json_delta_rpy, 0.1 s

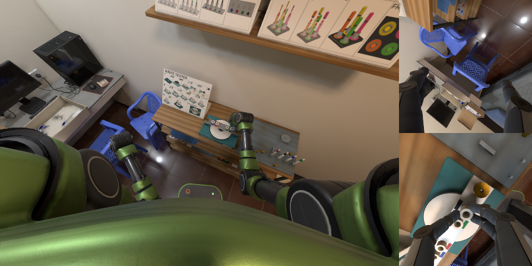R 578 -195 130, -3 -1 -100, -96 -29 3, 15, tips 0 -17 145, 12 15 146, -12 15 146. L 327 462 224, 42 39 -82, -90 5 -44, 126, tips 0 75 145, 12 -74 147, -12 -74 147. Base. Camera 95 6 989, 44 4 -90, 8 -100 0

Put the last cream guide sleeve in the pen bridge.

{"right": {"grip": 0.00}}
